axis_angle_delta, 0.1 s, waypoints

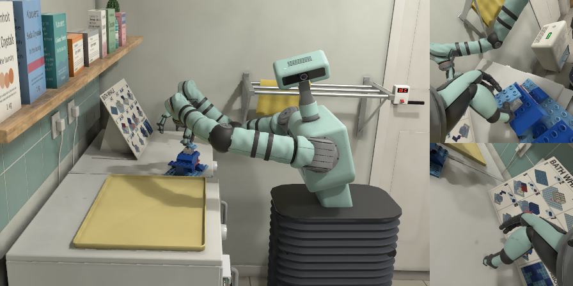R 640 -415 926, -1 0 -100, 86 51 -1, 64, tips 13 1 104, 18 78 105, 3 78 105. L 543 -114 953, 0 1 -100, 31 95 0, 17, tips 14 -19 91, 15 -58 92, 5 -38 53. Base. Camera 497 1696 1527, -3 -95 -30, -100 2 4

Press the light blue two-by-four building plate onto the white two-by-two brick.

right position: 0.0 0.1 0.0; gripper: 6.4; thumb: -0.1 0.0 0.0; index: 0.0 0.0 0.0; middle: 0.0 0.0 0.0
left position: 0.0 0.1 0.0; rotation: -0.01 -0.06 1.00 0.5; gripper: 0.2; thumb: 0.0 -0.6 -0.3; index: 0.1 1.0 -0.4; middle: 0.0 0.0 0.0
base: 0.0 0.0 0.0
